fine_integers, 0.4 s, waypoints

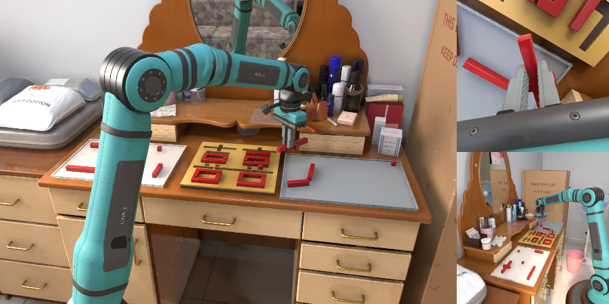R 633 -449 91, -1 0 -100, 77 63 -1, 13. Camera -554 -416 696, 87 12 -48, 13 -99 -2
63321,-44934,9093,-13423,-28358,90,1290

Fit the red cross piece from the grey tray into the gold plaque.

69145,-35588,7977,-20485,-23767,10,0
